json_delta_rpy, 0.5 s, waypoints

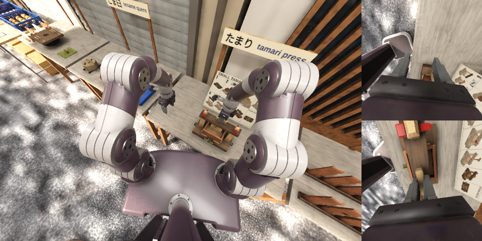R 398 -191 231, 0 0 -100, 91 -42 0, 15. L 421 139 259, 0 0 -100, 90 -43 0, 58. Base. Camera 7 8 872, 48 6 -88, 13 -99 0

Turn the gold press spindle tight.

{"right": {"position": {"x": 0.3, "y": 0.2, "z": 2.2}, "rotation": {"roll": 0.0, "pitch": -0.1, "yaw": -0.4}, "grip": 0.54}, "left": {"position": {"x": -0.2, "y": 0.5, "z": -0.1}}, "base": {"forward": 0.3, "left": -0.1, "turn_left": 0.0}}
